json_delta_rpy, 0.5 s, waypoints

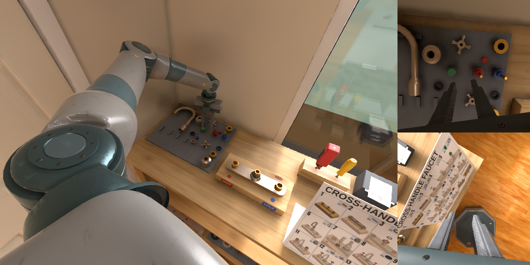R 463 -276 407, 1 0 -100, -82 -58 -1, 40. L 613 538 98, 0 0 -100, 48 -88 0, 33. Base. Head 47 48. Camera 109 58 814, 45 49 -75, 73 -68 0

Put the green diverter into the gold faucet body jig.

{"right": {"position": {"x": 0.1, "y": 0.4, "z": 0.0}}, "left": {"position": {"x": 5.2, "y": 41.8, "z": -25.3}, "rotation": {"roll": 0.4, "pitch": -0.3, "yaw": 0.5}}, "base": {"forward": -0.1, "left": 0.1, "turn_left": 0.0}}
